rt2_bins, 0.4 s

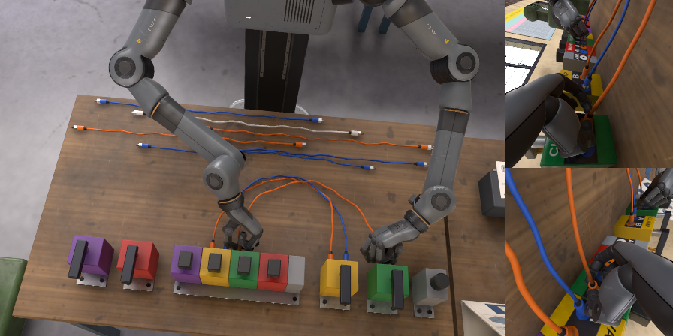R 668 -45 39, 70 -23 -67, 9 97 -24, 0, tips 12 35 105, 25 53 107, 6 45 64, -14 43 56. L 667 313 43, 68 -6 -73, -16 96 -22, 0, tips 14 -34 107, 25 -56 110, 6 -45 64, -14 -43 56. Base. Camera 992 -2 1234, -43 -2 -90, -10 99 2

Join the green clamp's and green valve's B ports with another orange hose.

0 125 129 128 128 128 128 254 121 111 141 129 141 142 128 128 128 128 128 128 127 128 128 128 128 128 255 128 128 128 128 128 128 128 128 128 128 128 128 128 128 128
